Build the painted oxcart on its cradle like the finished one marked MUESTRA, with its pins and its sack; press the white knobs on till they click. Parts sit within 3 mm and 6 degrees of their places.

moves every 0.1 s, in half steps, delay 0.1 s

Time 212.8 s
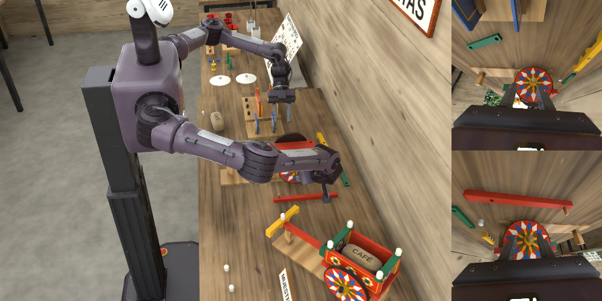C539 R559767541472575560409500458042e514675473 L543755622497575434600499494042e473673669

R508502480470442478500 L445496625530516496500
R510506478472442474500 L447498621530516496500e484468508
R512508478474440472500e501484592 L449502621530518496500e488472506
R514510482478440470500e497498574 L451502623530518494500e480480506
R514512486482442468500e497500546 L449504625530516494500e474488510
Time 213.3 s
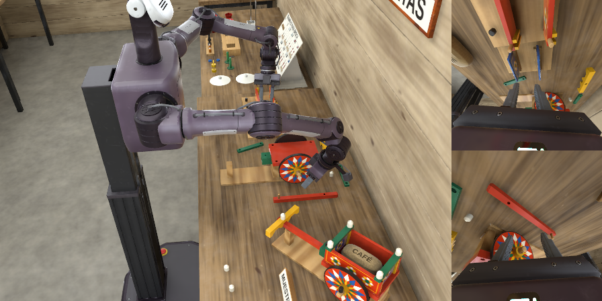C539 R563768537469593521446501416058e517667496 L529755656491590458598499478032e465665673

R510514486486442468500e498498520 L449506625530516492500
R510514486490442466500e500498494 L451508625530518490500
R510516488494446468500e502502480 L451512623530516490500
R510518490496458474500e500512480 L455528615530516490500
R512518494498472482500e500522490 L463544600528516490500
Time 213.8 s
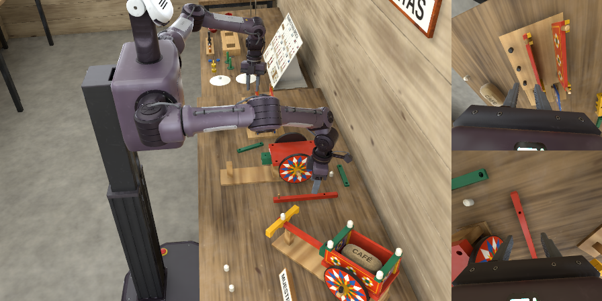C539 R566772534491600502493501400058e517665495 L517758687494598481594499465032e455664676

R508514496500486490500e500520496 L477552562522512492500
R504508496e500516502 L492552524516510492500
R500504496 L498536504510506494500
R498500496500500500500 L498514498506502498500
hold
